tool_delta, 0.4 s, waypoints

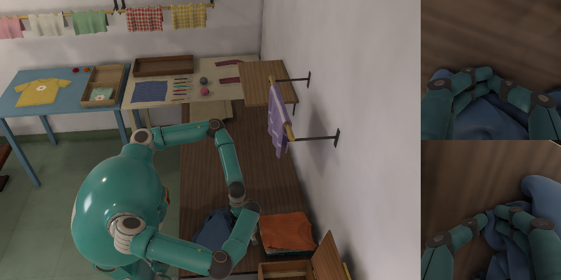R 79 1371 826, -14 99 -7, -90 -15 -41, 9, tips 0 -13 146, 12 13 147, -12 14 146. L 54 1375 956, -1 100 3, 29 4 -96, 0, tips 0 5 139, 12 -6 142, -12 -8 143. Base. Camera 2170, -3 67 74, 100 5 0

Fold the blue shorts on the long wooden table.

R500503504500500500491t500508500i500491499m500495500 L500496503500500499500t500493498i500506498m500509497 B500500500
